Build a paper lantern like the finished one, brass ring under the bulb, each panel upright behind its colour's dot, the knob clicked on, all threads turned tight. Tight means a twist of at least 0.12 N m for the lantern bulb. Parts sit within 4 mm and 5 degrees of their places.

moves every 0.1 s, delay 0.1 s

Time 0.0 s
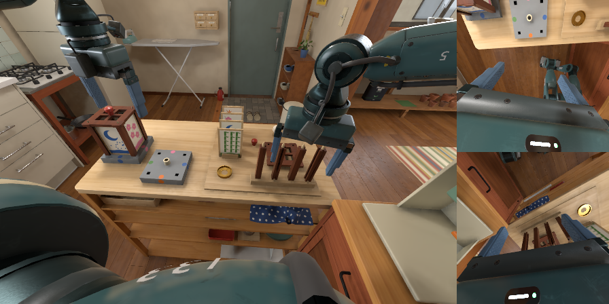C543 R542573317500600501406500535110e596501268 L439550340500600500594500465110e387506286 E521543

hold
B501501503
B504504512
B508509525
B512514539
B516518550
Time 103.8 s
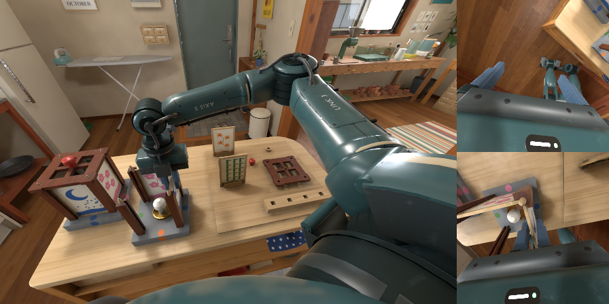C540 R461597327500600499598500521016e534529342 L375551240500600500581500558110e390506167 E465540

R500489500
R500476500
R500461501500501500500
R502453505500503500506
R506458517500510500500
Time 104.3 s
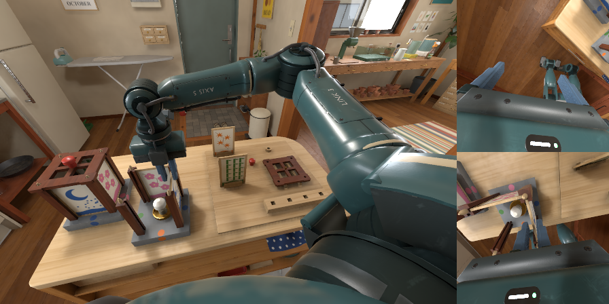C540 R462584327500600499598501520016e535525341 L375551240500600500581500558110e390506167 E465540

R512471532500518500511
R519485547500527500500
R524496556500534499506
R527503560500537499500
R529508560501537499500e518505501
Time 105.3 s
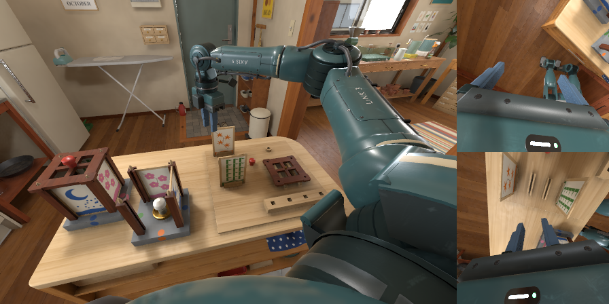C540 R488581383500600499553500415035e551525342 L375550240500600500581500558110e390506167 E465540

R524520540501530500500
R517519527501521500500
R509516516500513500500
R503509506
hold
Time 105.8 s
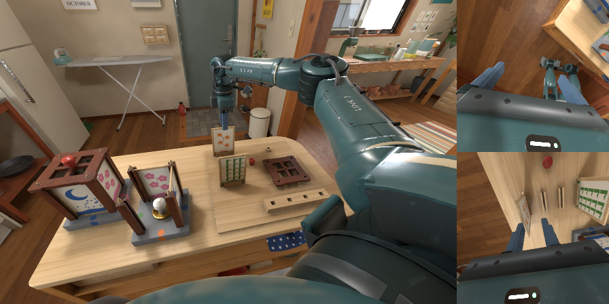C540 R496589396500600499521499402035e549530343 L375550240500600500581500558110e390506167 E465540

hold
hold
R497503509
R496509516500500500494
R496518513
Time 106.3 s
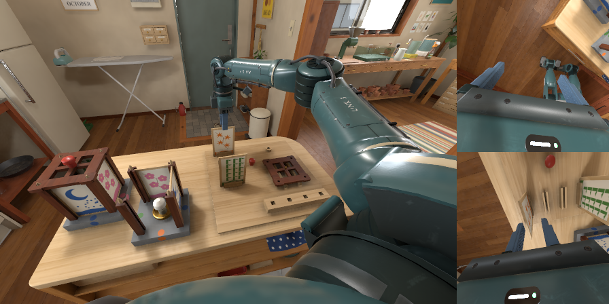C540 R495590398500600500521500402035e548531343 L375550240500600500581500558110e390506167 E465540

R498524505501500500480
R500525500
R502522498
R501514498
hold
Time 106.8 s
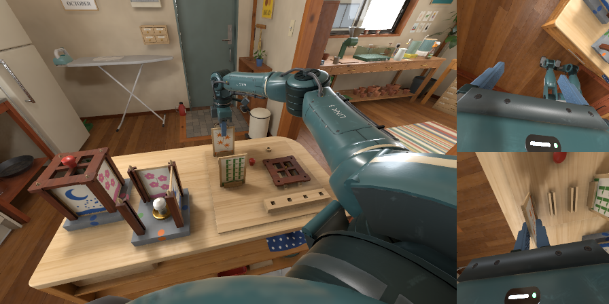C540 R495602400500600500521500402014e544537344 L375550240500600500581500558110e390506167 E465540

hold
R500499500500500500486
hold
R500500500
hold
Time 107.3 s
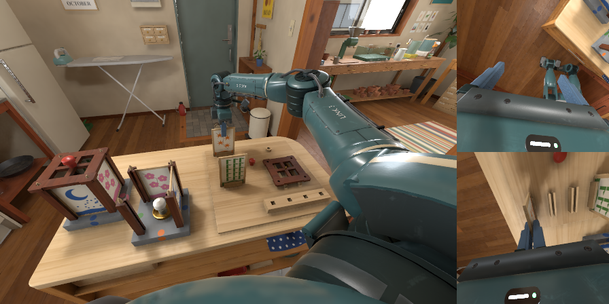C540 R495602400500600500521500402004e544537344 L375550240500600500581500558110e390506167 E465540

hold
hold
R500488500
R499474498500498500500
R495463490500489500500
R490458480499478499500
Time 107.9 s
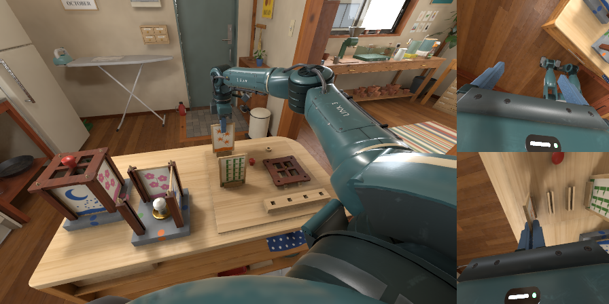C540 R494593398500600500527501404004e546533343 L375550240500600500581500558110e390506167 E465540

R486453471499466500500
R482451464499458500500e509473494
R480451459500455500500
R479454457499456500500
R477458454499455500500
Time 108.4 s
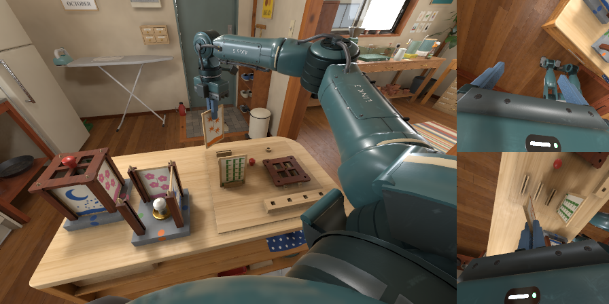C540 R485568379500600501585500447004e549520341 L375551240500600500581500558110e390506167 E465540

R475464452499455500500
R472469449499455500500
R470473446499455500500
R470478445499455501500
R470483445499455501500
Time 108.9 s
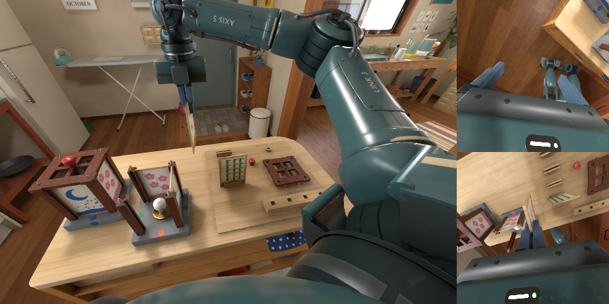C540 R471552351500600501596500526004e543513338 L375551240500600500581500558110e390506167 E465540

R470487446499455500500
R471491448500456500500e473491493
R475497452499456500500
R479502457499455500500
R483507463499455501500
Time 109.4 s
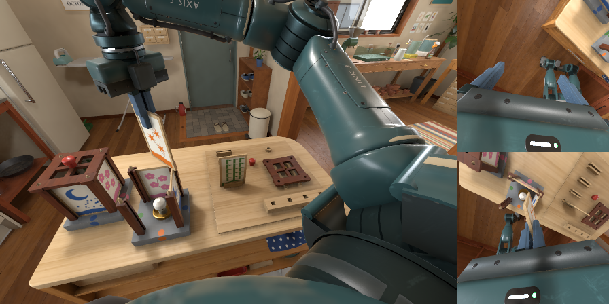C540 R457548325500600500546500589004e529510336 L375551240500600500581500558110e390506167 E465540

R486510468499456501500
R488510472500460500500
R490510476500466500500
R494511485500478500500
R497513493499489500500
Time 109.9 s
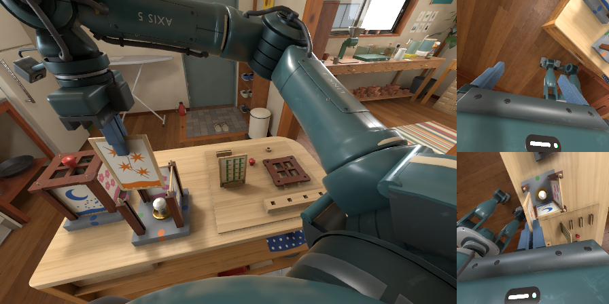C540 R451554311500600500483500598004e521514335 L375551240500600500581500558110e390506167 E465540

R499509498
hold
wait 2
R501501500
R501503500501500500500
R501505500
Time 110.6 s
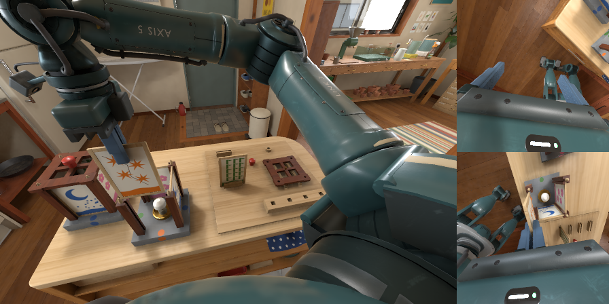C540 R451556311500600500479500598004e520516335 L375551240500600500581500558110e390506167 E465540

R501506500
R500506500
R500506500
R500506500
R500506501
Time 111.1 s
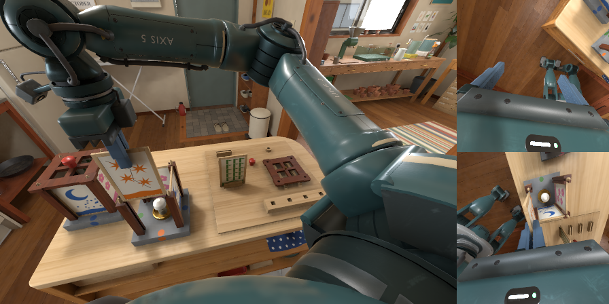C540 R451559310500600501479499598004e520517336 L375551240500600500581500558110e390506167 E465540

R500505501
hold
hold
hold
R500512499
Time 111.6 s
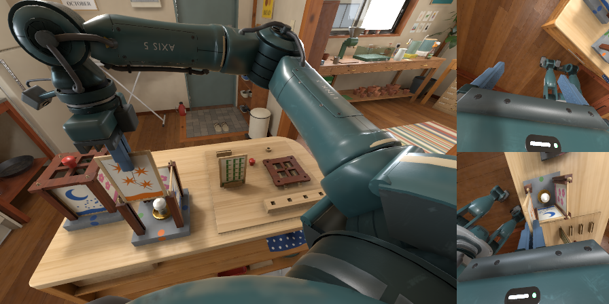C540 R451561311500600501479499598004e521518336 L375551240500600500581500558110e390506167 E465540

R500525499
R501536500e502514505
R501541500e502516505
R500544500
R500545500
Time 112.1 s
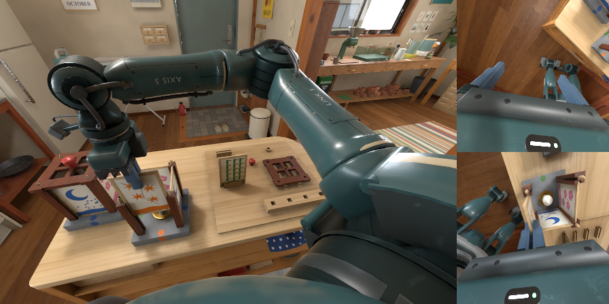C540 R451579311500600501479499598004e521526338 L375551240500600500581500558110e390506167 E465540

R500542500
R500537500
R500527500
R501517500
R501508500
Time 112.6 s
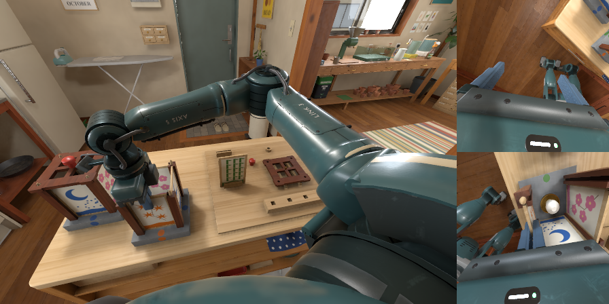C540 R451596311500600500479500598004e520534339 L375551240500600500581500558110e390506167 E465540

hold
R500501500
hold
R500501500500500499512
hold
hold
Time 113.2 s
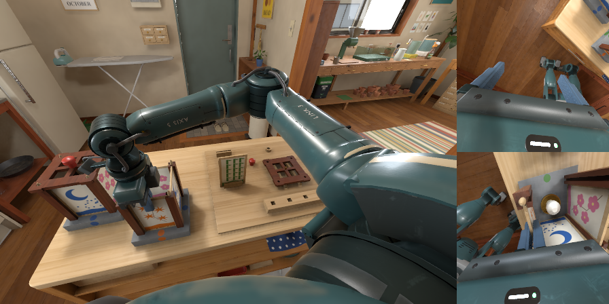C540 R451597311500600500479500598009e520535339 L375551240500600500581500558110e390506167 E465540

hold
R500497500
R500488500
R500477500
R501464501
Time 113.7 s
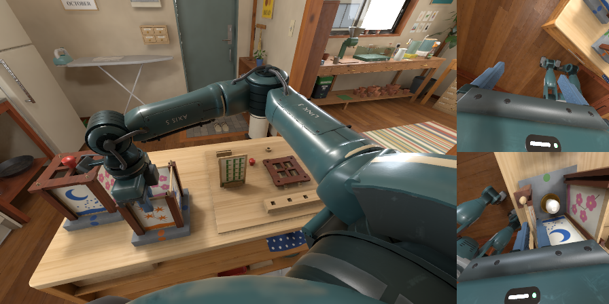C540 R451592311500600500479500598016e520533339 L375551240500600500581500558110e390506167 E465540

R504457504500500500506
R512461512
R523472521500500500511
R534485531
R541495539500500500506e551501508
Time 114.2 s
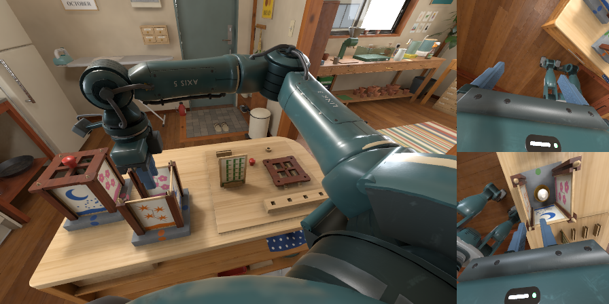C540 R460575319500600501479499598029e532526341 L375551240500600500581500558110e390506167 E465540

R545503542e552504505
R546507542
R546508542
R546510542499500499500
R545512542
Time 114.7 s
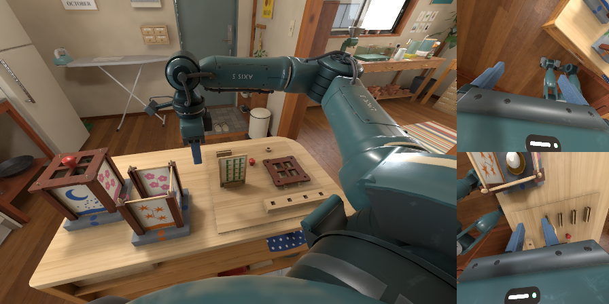C540 R484579341500600500479500598035e559530342 L375551240500600500581500558110e390506167 E465540

R543514540
R538517535
R532519529
R521518519
R512514511e508503497
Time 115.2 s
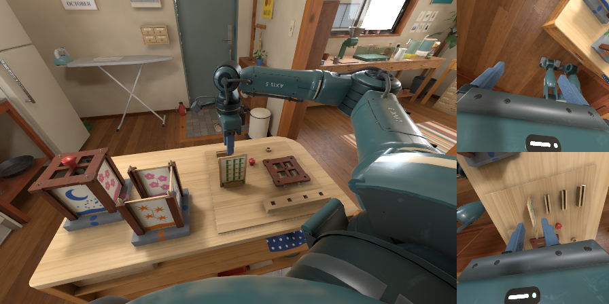C540 R503587358500600500479501598035e575536338 L375551240500600500581500558110e390506167 E465540

R505508505e505500498
Re502498499
hold
hold
R500505494
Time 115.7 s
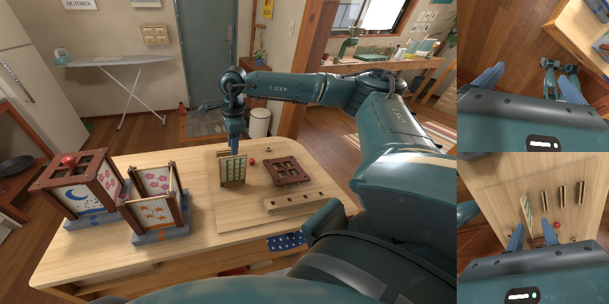C540 R504589360500600500479500598035e576536337 L375550240500600500581500558110e390506167 E465540

R501512490500500500491
R502520491
R501525495500500500483
R500524497
R500518497
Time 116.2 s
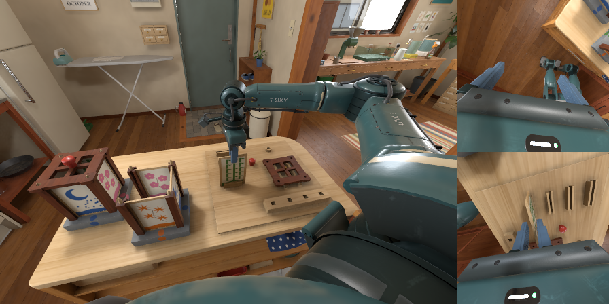C540 R504599356500600500479500598014e577539337 L375550240500600500581500558110e390506167 E465540

R500510498
hold
hold
R500500500500500500486
hold
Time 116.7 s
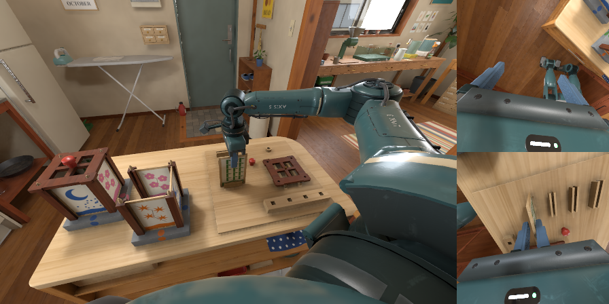C540 R504602356500600500479500598010e577540337 L375550240500600500581500558110e390506167 E465540

hold
hold
hold
hold
R500488500
R499476500500499500500
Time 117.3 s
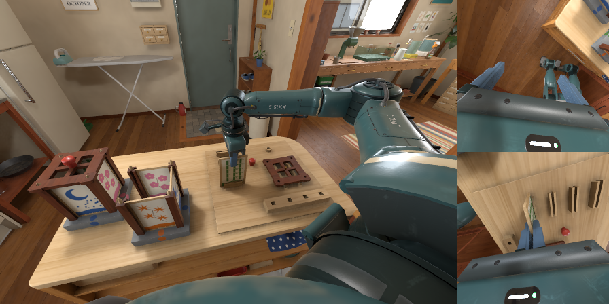C540 R504600355500600500479500598004e577540337 L375550240500600500581500558110e390506167 E465540

R493464497500496500500
R485457493500493500500
R475453488500488500500
R468452485500483500500e471477508
R463452482500480500500
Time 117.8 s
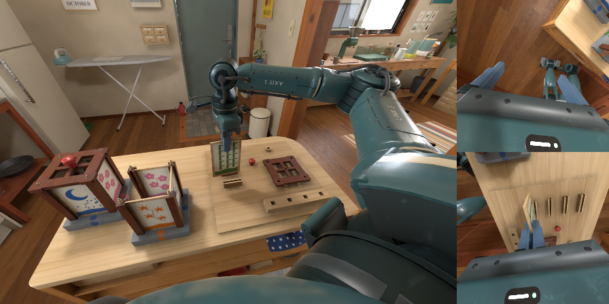C540 R495578351500600500462500593004e569532339 L375550240500600500581500558110e390506167 E465540

R462454481500478500500
R460457480499474500500
R458460479499470500500
R454464478500467501500e453476497
R452470477500466501500e453473492
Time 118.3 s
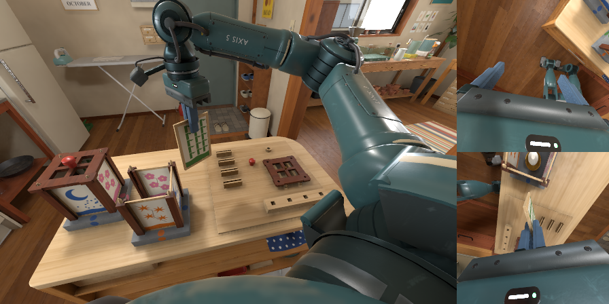C540 R473556340500600500422500563004e546520341 L375551240500600500581500558110e390506167 E465540

R449479476500465500500e450479489
R447487475500464500500
R445496474500464501500
R448503475500466501500
R455509478500470501500
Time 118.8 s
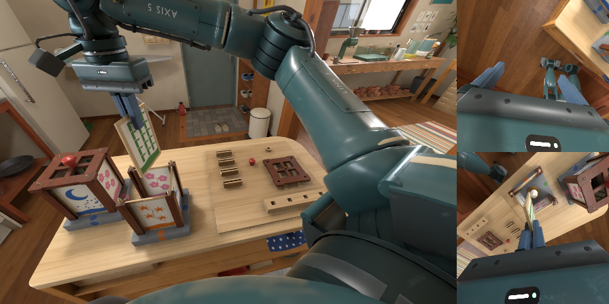C540 R445550327500600500400500503004e518514334 L375550240500600500581500558110e390506167 E465540

R465512483500477501500
R477514489500485501500
R489513494500493500500
R497508498500498500500
hold
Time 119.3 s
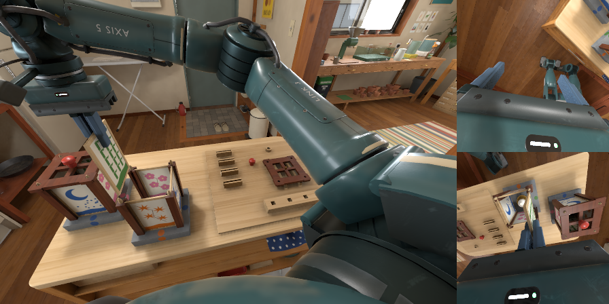C540 R435556321500600500402500479004e507517330 L375550240500600500581500558110e390506167 E465540

R500500501
hold
hold
R500502500501500501500
R501504500
